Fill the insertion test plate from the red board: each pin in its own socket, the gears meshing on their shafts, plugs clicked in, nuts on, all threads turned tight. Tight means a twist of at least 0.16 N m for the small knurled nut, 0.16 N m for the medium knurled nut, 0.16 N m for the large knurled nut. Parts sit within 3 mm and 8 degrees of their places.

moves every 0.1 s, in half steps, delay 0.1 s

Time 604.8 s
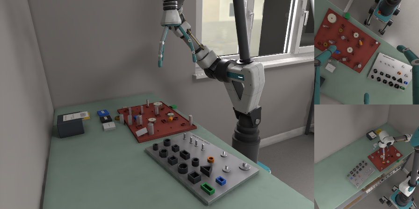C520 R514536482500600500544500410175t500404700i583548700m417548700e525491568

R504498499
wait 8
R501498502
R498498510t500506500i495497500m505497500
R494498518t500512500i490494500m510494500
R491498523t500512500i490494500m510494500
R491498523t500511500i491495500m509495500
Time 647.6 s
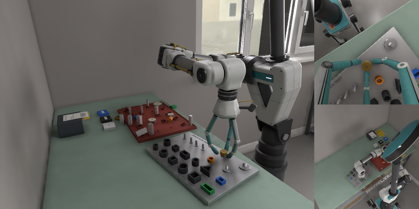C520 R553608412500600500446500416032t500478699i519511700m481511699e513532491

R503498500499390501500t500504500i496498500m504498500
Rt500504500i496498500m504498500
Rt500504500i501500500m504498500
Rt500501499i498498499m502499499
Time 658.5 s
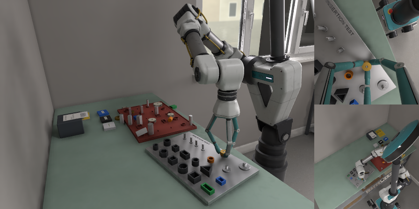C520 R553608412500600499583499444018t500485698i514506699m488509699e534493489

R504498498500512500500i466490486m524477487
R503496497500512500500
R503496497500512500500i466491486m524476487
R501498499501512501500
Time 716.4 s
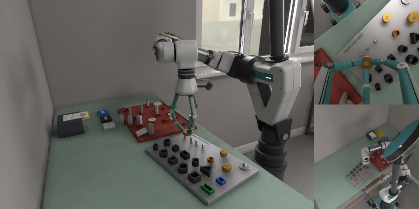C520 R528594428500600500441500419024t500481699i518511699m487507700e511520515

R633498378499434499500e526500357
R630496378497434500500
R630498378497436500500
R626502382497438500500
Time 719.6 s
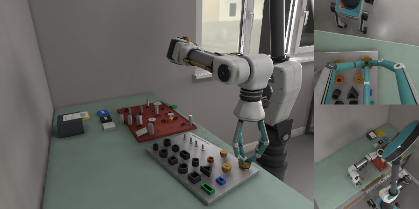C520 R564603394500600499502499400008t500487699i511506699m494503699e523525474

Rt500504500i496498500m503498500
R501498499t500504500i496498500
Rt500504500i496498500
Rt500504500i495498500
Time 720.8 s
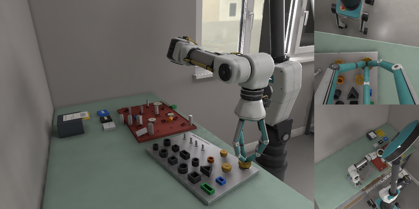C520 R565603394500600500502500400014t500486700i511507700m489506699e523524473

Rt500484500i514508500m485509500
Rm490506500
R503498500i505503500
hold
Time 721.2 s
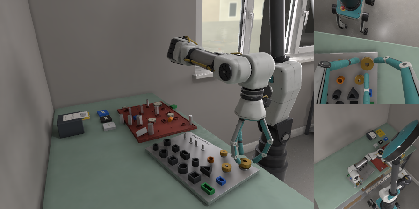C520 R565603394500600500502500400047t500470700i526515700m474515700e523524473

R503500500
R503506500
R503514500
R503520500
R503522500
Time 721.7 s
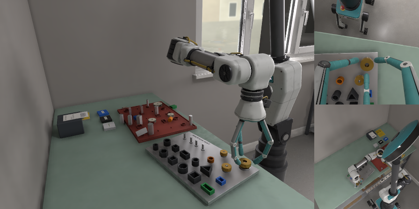C520 R565604394500600500502500400047t500470700i526515700m474515700e523525473

hold
hold
hold
Rt500504500i496498500m503498500
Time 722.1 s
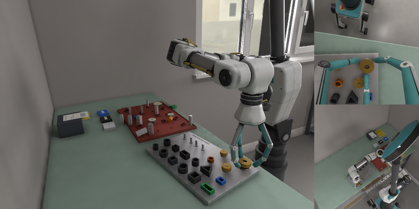C520 R565606394500600500502500400047t500470700i526515700m474515700e523526473

Rt500505500i495497500m504498500
Rt500505500i495497500m504498500
Rt500505500i495497500m504498500
Rt500505500i495497500m504497500
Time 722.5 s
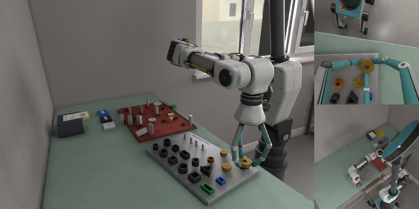C520 R565606394500600500502500400037t500476700i521512700m478513700e523526473

Rt500505500i499499500m501500500
Rt500502499i496498498m503498499
Rt500506498i490494497m509495497
Rt500508497i487492496m512493496
Ri488493496
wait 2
R501498499500546500500t500509497i486492495m513493496
R501498499500592500500t500510497i485492495m514492496
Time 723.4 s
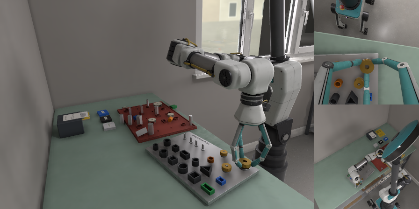C520 R565607394500600500502500400032t500479699i519511700m479512699e523526473

R501498499501630501500e511468502
R503498500501644501500i484493495
R500498500501650501500
R501498501500652500500
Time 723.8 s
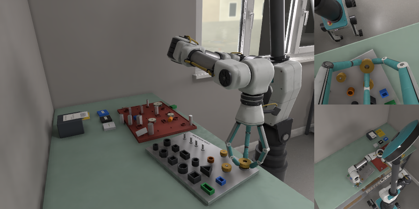C520 R565607394500600500441500419032t500479699i520511700m480512699e525521473

R500498500500654500500e513462504
R501498501500654500500
R501498501500654500500
R501498501500652500500e524456500
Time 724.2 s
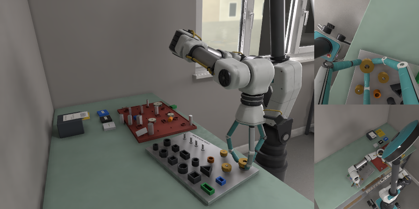C520 R565607394500600500401500487032t500479699i520510700m481512699e528515473

R501498501500652500500
R501498501500652500500t500511497i483494495m512491496
R501498501501654499500e530452503
R502498504501654499500
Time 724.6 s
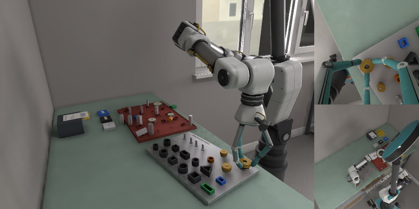C520 R565607394500600500417500555032t500479699i520510700m480512699e531510473

R503498503501654499500
R503498503501654501500
R503498503501654501500
R504498504500654500500e548450494
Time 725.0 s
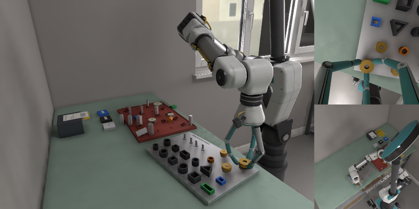C520 R564607394500600500494500600032t500479699i519511700m480511699e538500473

R504498504500654500500
R504498504500654500500e544460496
R504498501500652500500e531474495
R504498501501652499500e513490498
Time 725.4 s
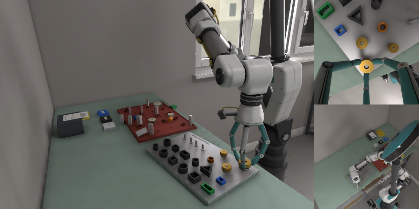C520 R564607394500600500561500579032t500478699i519510700m480511699e544494472

R504498501501652499500e504498498
R504498501500654500500e499502499
R504498501500654500500e500500500
R504498501500654500500e496504499
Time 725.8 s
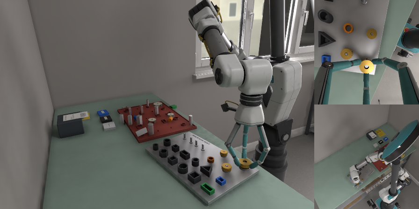C520 R564607394500600500599500510032t500478699i519511700m480511699e546492472

R504498501500654500500e505498497
R503498500500646500500t500508498i488495497m511495497
R503498500500608500500t500503499i496498499m504498499
R503498500500564500500t500499500i501500500m499500500
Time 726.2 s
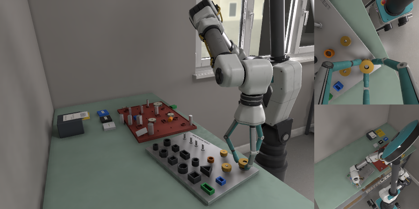C520 R564607394500600500576500435032t500478699i519511700m479511700e547491472

Rt500498500i501500500m499500500
Rt500498500i502501500m499501500
Rt500498500i502502500m498501500
Rt500495500i505504500m496502500
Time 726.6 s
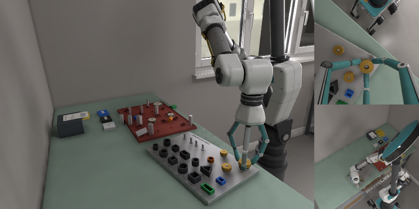C520 R565607394500600499555500416036t500476699i521511700m478512700e550490471

Rm497502500
hold
hold
R501498499500492500500
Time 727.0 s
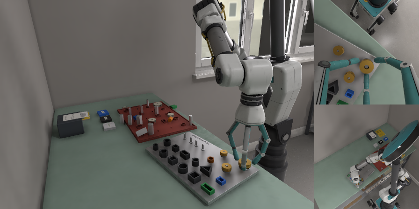C520 R565607394500600500555500416046t500471699i526515700m474514700e550490471

R503498500500454500500
R503498500500408500500
R503500500500372500500
R501500499500354500500
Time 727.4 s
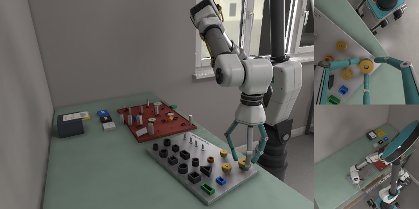C520 R565607394500600500581500441046t500471699i526515700m474514700e545493472

R501498499500348500500
R501498499499346501500
R501498499499346501500
R500498500499346501500
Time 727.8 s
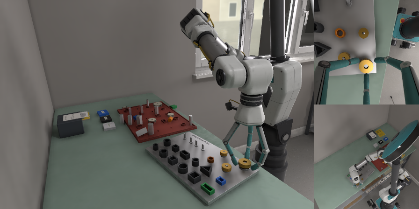C520 R565607394501600500600499509046t500471699i526515700m474514700e538500473

R503498500500344500500e460552502
R503498500500344500500
R501498499499344501500
R501498499499344501500
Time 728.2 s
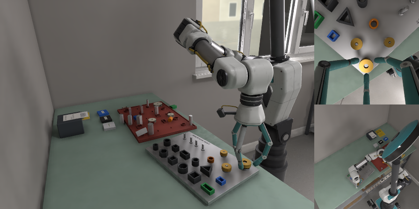C520 R565607394501600500561500579046t500471699i526515700m474514700e532508473

R500498500499344501500
R501498499500344500500
R503498500500346500500e480542498
R503498500500346500500
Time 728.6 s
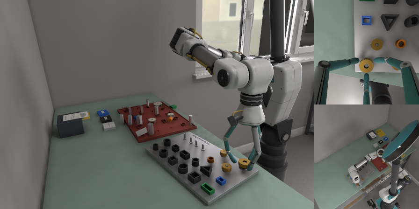C520 R564607394500600500482500598046t500471699i526515700m474514700e527516473

R503498500500344500500
R503498500500344500500
R501500499500344500500
R501498499500344500500
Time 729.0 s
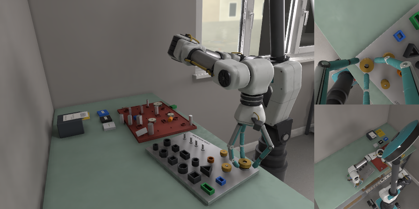C520 R565607394500600501415500553046t500471699i526515700m474514700e525522473

R501498499497344500500e489534498
R503498500499344501500
R503498500500344500500
R503498500500344500500
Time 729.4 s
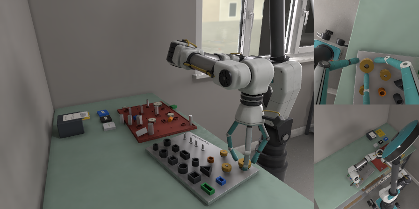C520 R565607394500600500404500473046t500471699i526515700m474514700e523527472

R503498500500344500500
R500500500500344500500t500502501i497498500m503499500e494526497
R503498500500344500500t500504501i495497500m505497500
R501498499500352500500t500505500i495497500m505497500
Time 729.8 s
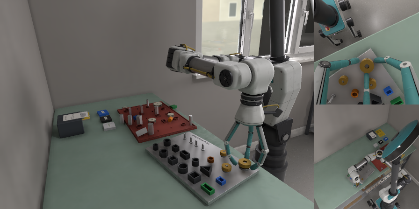C520 R565607394500600500455500411043t500472700i524514700m476514700e522532472

R503498500500392500500t500506500i495497500m505497500
R503500500500436500500t500506500i499499500m505497500
Rt500501499i498498499m503499499
Rt500505498i492495497m508497497
